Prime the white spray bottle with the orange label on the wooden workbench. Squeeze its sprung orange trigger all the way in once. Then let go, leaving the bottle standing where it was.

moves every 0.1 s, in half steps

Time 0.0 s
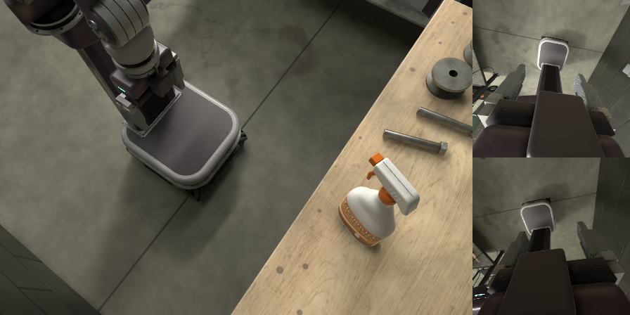C568 R462657339500600500440500420094e430546369 L504630399500600500440499420094e474540451

R499498502 L499498502
R504498496496500498500
R515498488494498495500
R535498471488498487500
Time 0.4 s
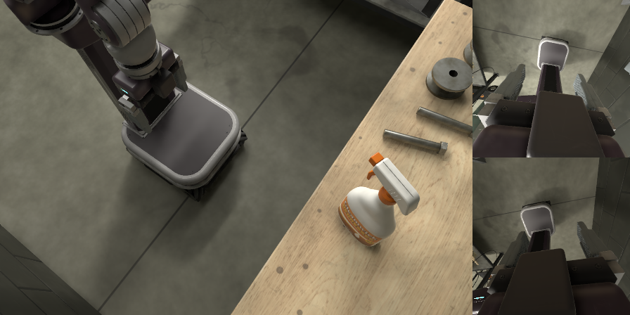C568 R465657337503600497441499419094e431546369 L504630399500600500440499420094e474540451

R557496450483496480500
R579496432475494474500
R595494418469492469500
R605492412464492466500
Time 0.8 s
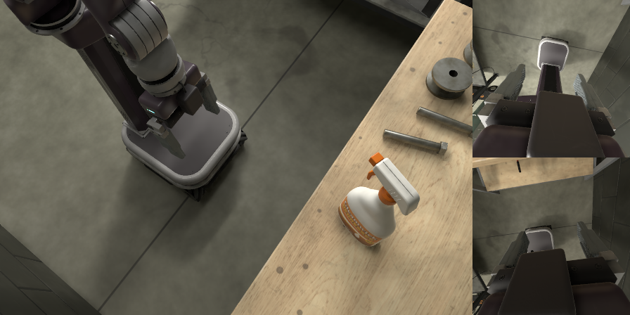C568 R482656322522595480444495417094e435549366 L504630399500600500440499420094e474540451

R610490410463492463500
R611490413461490462500
R610488416460488460500
R606488424465486458500
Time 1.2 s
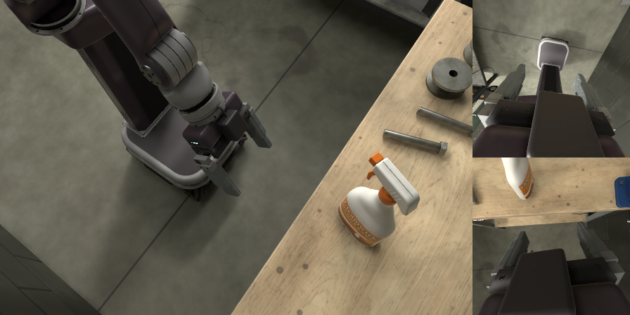C568 R506655304548578459448488415094e444556359 L504630399500600499440499420094e474540451

R601488434472482454500
R592488448477476452500
R582488461483470453500
R573488472489464456500
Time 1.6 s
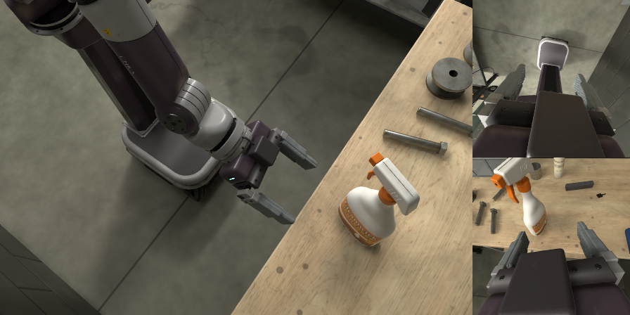C568 R526653293576552462461490409094e451567348 L504630399500600499440499420094e474540451

R564490481494460459500
R555492490498456463500
R548494498501454467500
R538496504504454471500
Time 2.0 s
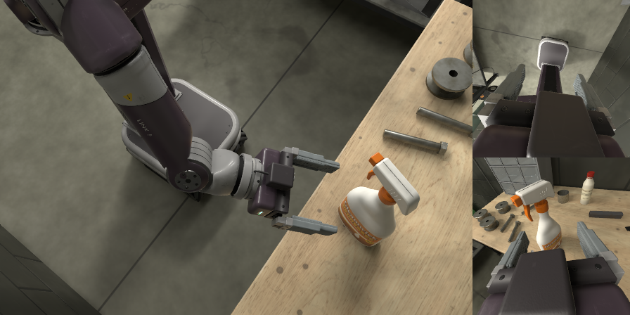C568 R537652291594531489489496401094e453582336 L504630399500600499440499420094e473540451

R532496507505452476500
R523498512504456484500
R516500513505462491500
R510500512503472495500
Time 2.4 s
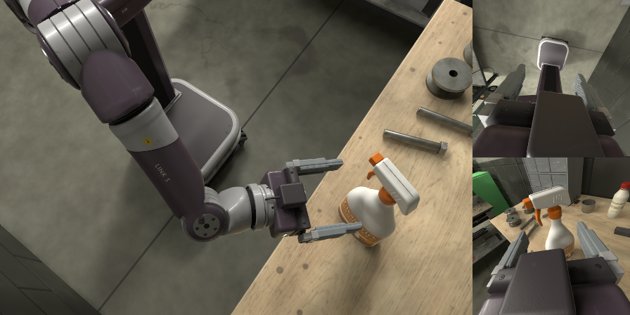C568 R542652293596522519519500402094e454597327 L504630399500600499440499420094e473540451

R504498509502482496500
R502498505501490498500
hold
hold
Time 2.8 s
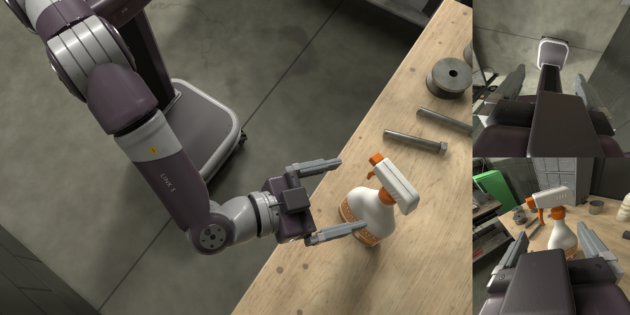C568 R543652293595521525525500403094e454602326 L504630399500600500440499420094e473540451

hold
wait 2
R499496506
R499494506
hold
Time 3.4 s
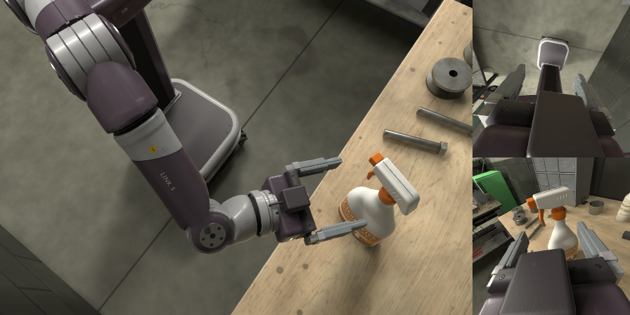C568 R543652294595521524525500403094e454602326 L504630399500600500440499420094e473540451

R498498504
hold
hold
R507500504
R520504501
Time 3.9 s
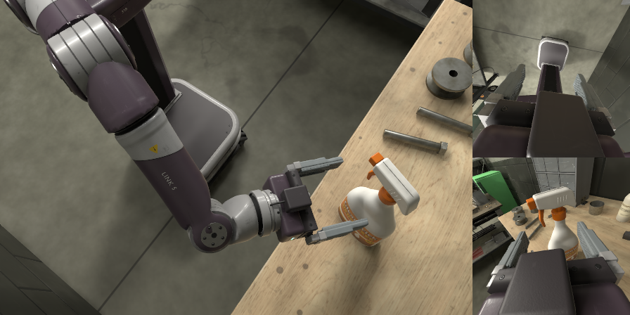C568 R544652294595521525525500403094e455602326 L504630399500600500440499420094e473540451

R538510504
R553514507
R560514510500498500500
R558512514
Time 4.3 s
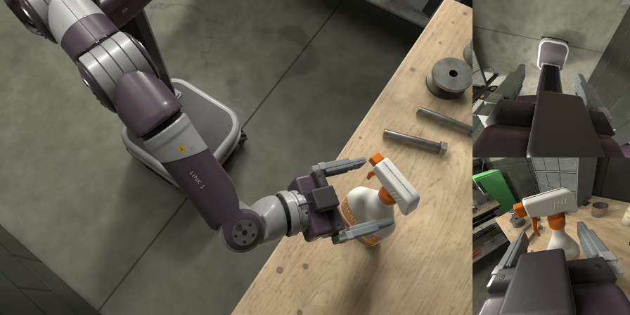C568 R555656295594521526527501404094e459613327 L504630399500600500440499420094e473540451

R545508514
R529504510
R514500507
hold
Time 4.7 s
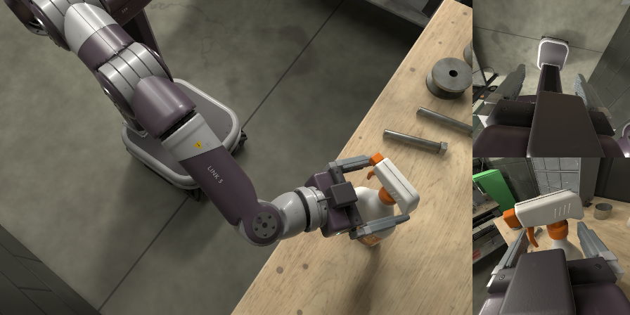C568 R561657297594521526526501404094e462621330 L504630399500600500440499420094e473540451

hold
R498496504498500499460
R498498504498500499460
R498498504500500500460
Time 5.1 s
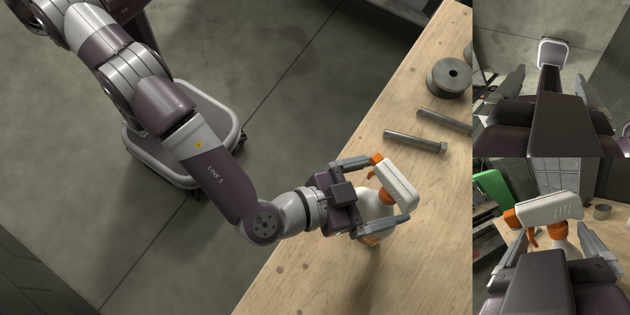C568 R561657297594521526526500404094e462621330 L504630399500600500440499420094e473540451

hold
hold
R498496504500500500460
R498496504500500500490
